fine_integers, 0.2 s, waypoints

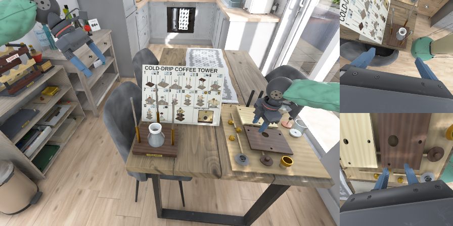R 640 -459 105, 10 -2 -100, -99 -6 -9, 42. L 737 203 379, -10 -52 -85, -98 19 1, 110. Base. Camera 146 -9 647, 75 -7 -66, -9 -100 0
63951,-45861,10466,-22514,21146,-1305,4219,73703,20284,37887,17002,-20546,4816,11000,0,0,0

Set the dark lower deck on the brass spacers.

65543,-49741,9442,-20933,22615,-107,4219,73692,20285,37898,17000,-20548,4815,11000,-5,-2,2
